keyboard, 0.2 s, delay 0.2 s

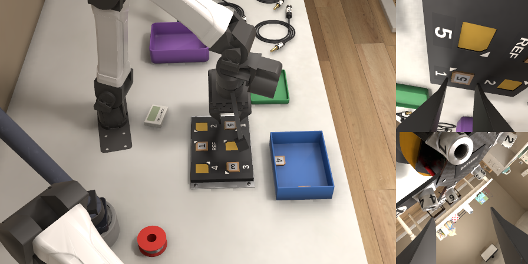R 96 755 276, 77 42 49, -24 -53 82, 75. L 33 850 837, -1 89 46, -100 0 0, 38. Camera 877, -3 73 69, 100 4 0

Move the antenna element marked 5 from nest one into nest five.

L> x19
